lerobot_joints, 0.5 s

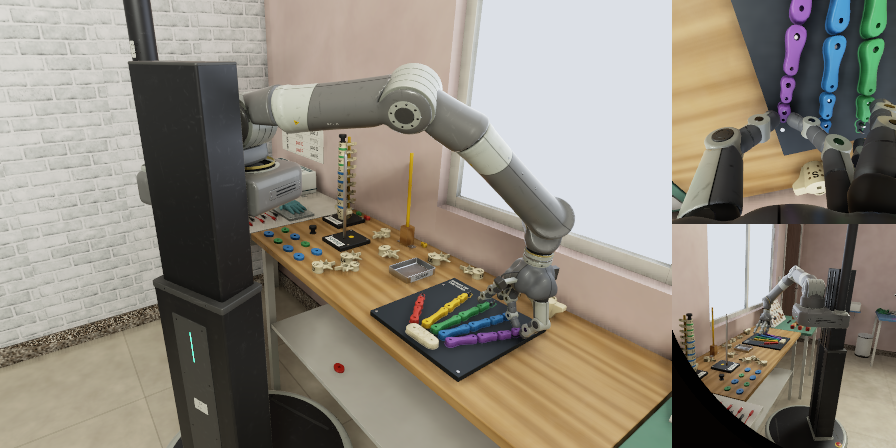R joints 87 76 30 67 -51 56 -116, 297 -616 42, 4 5 -100, 65 76 6, 8, tips 0 -18 176, 30 114 166, 0 14 178, -30 114 165. Torso joints 875. Base. Camera -665 -705 644, 78 50 -37, 54 -84 0
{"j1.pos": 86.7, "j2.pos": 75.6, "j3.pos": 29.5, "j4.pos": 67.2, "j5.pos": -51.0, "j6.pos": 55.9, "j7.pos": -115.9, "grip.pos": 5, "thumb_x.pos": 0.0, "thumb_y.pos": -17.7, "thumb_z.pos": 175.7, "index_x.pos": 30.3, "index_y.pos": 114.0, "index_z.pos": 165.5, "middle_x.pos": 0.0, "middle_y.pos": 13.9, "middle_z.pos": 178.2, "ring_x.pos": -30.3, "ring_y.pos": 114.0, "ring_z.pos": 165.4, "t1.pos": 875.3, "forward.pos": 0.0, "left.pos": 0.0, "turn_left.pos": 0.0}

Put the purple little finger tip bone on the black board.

{"j1.pos": 86.6, "j2.pos": 76.1, "j3.pos": 29.4, "j4.pos": 66.9, "j5.pos": -51.0, "j6.pos": 55.6, "j7.pos": -115.9, "grip.pos": 0, "thumb_x.pos": 0.0, "thumb_y.pos": -15.7, "thumb_z.pos": 175.3, "index_x.pos": 30.3, "index_y.pos": 114.6, "index_z.pos": 165.4, "middle_x.pos": 0.0, "middle_y.pos": 9.9, "middle_z.pos": 177.0, "ring_x.pos": -30.3, "ring_y.pos": 113.9, "ring_z.pos": 165.5, "t1.pos": 875.3, "forward.pos": 0.0, "left.pos": 0.0, "turn_left.pos": 0.0}
